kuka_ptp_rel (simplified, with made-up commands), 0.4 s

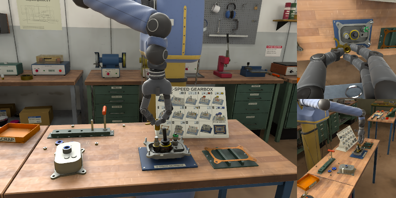R joints 94 30 -111 85 -71 9 56, 842 -180 199, -6 5 -100, 3 100 5, 3, tips 0 -16 176, 15 18 179, -15 0 174. Torso joints 920. Base. Camera 1659 -272 552, -95 6 -31, 6 100 2

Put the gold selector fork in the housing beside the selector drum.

PTP_REL {A1 -0.38, A2 -6.42, A3 -0.80, A4 -0.07, A5 0.97, A6 0.38, A7 -3.09}
GRIP(0.0)
